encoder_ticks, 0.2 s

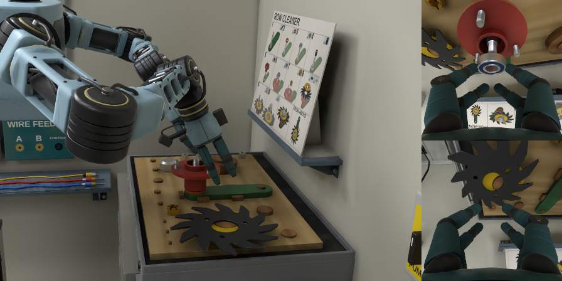R joints 59 62 -68 132 53 -85 -24, 450 -199 178, 43 0 -91, 0 100 0, 32, tips 19 -24 132, 19 24 131, -19 24 131, -19 -24 131. L joints 74 37 -91 126 39 -79 -14, 450 34 168, 55 -17 -82, 30 95 0, 41, tips 18 29 131, 19 -29 131, -19 -12 127, -19 12 127. Torso joints 900. Base. Camera 217 -1198 563, 19 93 -30, 98 -19 4
2718,2753,1276,3546,2646,1085,1780,32,19,-24,132,19,24,131,-19,24,131,-19,-24,131,2886,2464,1012,3485,2488,1146,1892,41,18,29,131,19,-29,131,-19,-12,127,-19,12,127,900,0,0,2048

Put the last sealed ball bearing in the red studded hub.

2718,2753,1276,3546,2646,1086,1780,32,19,-24,132,19,24,131,-19,24,131,-19,-24,131,2867,2463,997,3472,2465,1162,1895,26,18,16,128,19,-10,126,-19,-11,126,-19,11,127,900,0,0,2048
